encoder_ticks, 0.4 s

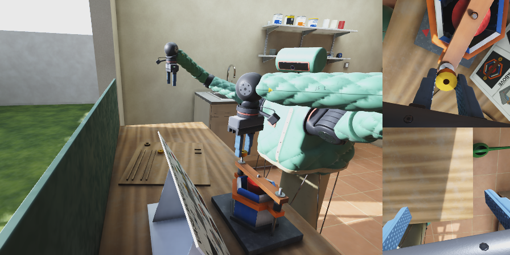R joints 132 80 -101 110 -72 116 -147, 569 -558 1174, 0 0 -100, 0 -100 0, 110. L joints 136 60 -120 126 113 -86 158, 588 280 1054, 0 0 -100, 99 15 0, 29. Torso joints 530. Camera 991 786 1344, -37 -87 -32, -92 38 3
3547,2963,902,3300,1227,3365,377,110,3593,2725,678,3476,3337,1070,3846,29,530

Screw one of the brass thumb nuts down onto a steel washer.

3547,2962,902,3300,1227,3365,377,110,3594,2725,664,3481,3329,1083,3846,0,530
